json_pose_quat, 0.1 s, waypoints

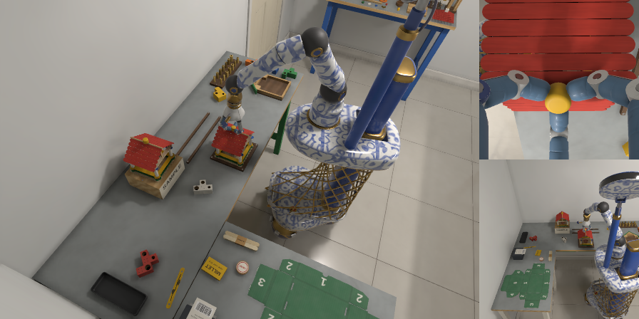R 463 172 180, 0 2 -100, 72 -70 -1, 16, tips 0 -18 132, 14 7 132, -13 7 132. Base. Camera 296 1075 1183, 9 -59 -80, -98 -18 3
{"arm": {"position": [0.463, 0.172, 0.180], "rotation": [0.007, -0.921, -0.389, -0.004], "gripper": 0.016, "thumb": [0.000, -0.018, 0.132], "index": [0.014, 0.007, 0.132], "middle": [-0.013, 0.007, 0.132]}, "base": [0.000, 0.000, 0.000]}

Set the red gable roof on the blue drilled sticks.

{"arm": {"position": [0.461, 0.161, 0.176], "rotation": [0.003, -0.920, -0.391, 0.001], "gripper": 0.001, "thumb": [0.000, -0.010, 0.127], "index": [0.003, 0.000, 0.124], "middle": [-0.001, 0.001, 0.124]}}
